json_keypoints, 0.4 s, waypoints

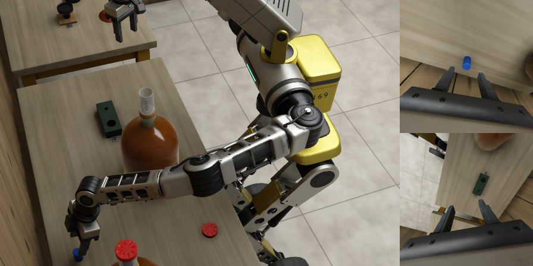R 413 -277 1047, 0 0 -100, 79 62 0, 56. L 660 238 779, 29 6 -96, -21 98 0, 54. Base. Camera 568 1033 2079, -19 -63 -75, -96 27 2
{"right": {"points": [413.3, -277.4, 1167.1, 383.4, -300.5, 1047.1, 442.8, -253.8, 1047.1]}, "left": {"points": [625.0, 230.7, 893.3, 651.9, 274.3, 778.6, 667.1, 202.0, 778.5]}, "base": [0.0, 0.0, 0.000]}

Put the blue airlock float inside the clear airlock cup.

{"left": {"points": [635.5, 233.5, 857.6, 662.3, 277.1, 743.0, 677.6, 204.8, 742.9]}, "base": [-0.1, 0.0, 0.000]}
